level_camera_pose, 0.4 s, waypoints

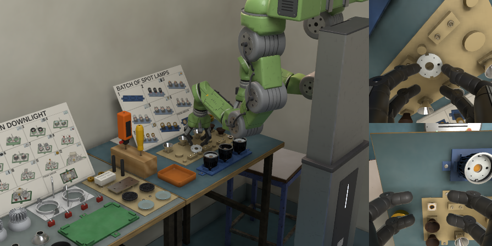R 262 879 2100, 0 100 0, -66 0 -75, 44, tips 18 -30 130, 18 30 131, -18 30 130, -18 -31 131. L 54 940 2016, -7 95 30, -100 -7 -2, 30, tips 19 23 147, 18 -23 147, -18 -23 147, -18 23 146. Base. Camera 995, 0 39 92, 100 0 0
R566720775500600500434500425044t500500500i500500500m500500500r500500500 L514735754493595530400493498030t500500500i500500500m500500500r500500500 B500500500

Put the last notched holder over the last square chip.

R566720775500600500434500425045i500501500 L513741754493595530400493498030
